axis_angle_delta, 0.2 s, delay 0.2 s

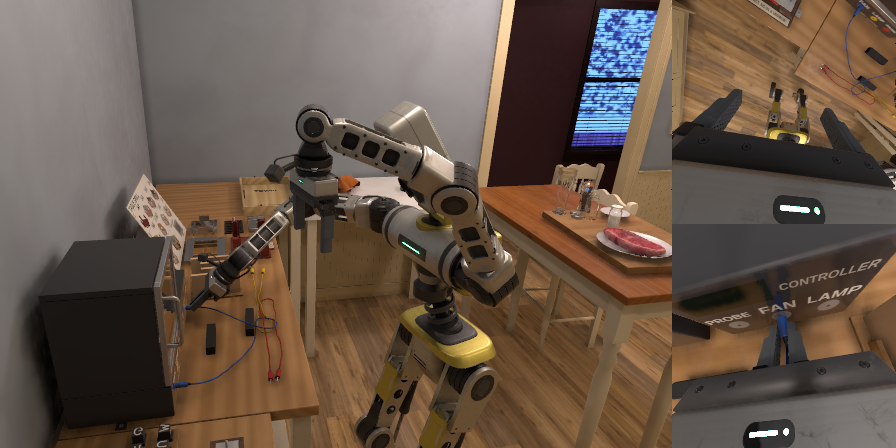R 586 -432 49, 68 -18 -71, -26 -97 0, 12. L 460 145 492, 0 0 -100, 0 -100 0, 110. Base. Camera 825 921 858, -44 -82 -37, -89 46 3

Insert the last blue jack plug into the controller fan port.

right position: 1.1 -0.3 0.2; rotation: -0.25 -0.97 0.00 1.8; gripper: 0.0
left position: 0.2 0.0 -0.1; rotation: 0.11 0.99 0.00 0.1
